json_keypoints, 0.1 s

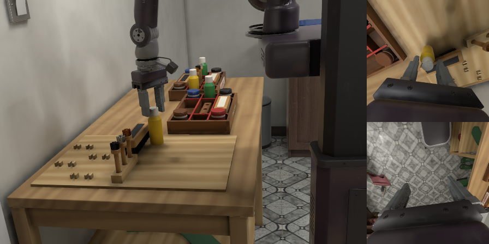R 311 -159 354, 0 0 -100, 0 100 0, 94. L 162 523 115, 0 -1 -100, -73 68 0, 44. Base. Camera -994 297 480, 94 11 -33, 9 -99 -8
{"right": {"points": [311.2, -158.4, 473.9, 311.1, -215.6, 354.0, 311.1, -101.6, 353.9]}, "left": {"points": [162.3, 524.2, 234.5, 138.4, 545.0, 114.4, 185.4, 501.5, 114.6]}, "base": [0.0, 0.0, 0.000]}

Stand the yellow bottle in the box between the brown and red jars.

{"right": {"points": [311.4, -158.3, 473.9, 311.2, -215.4, 353.9, 311.2, -101.4, 353.9]}, "left": {"points": [162.6, 523.7, 234.6, 154.1, 531.6, 114.5, 171.7, 515.3, 114.6]}}
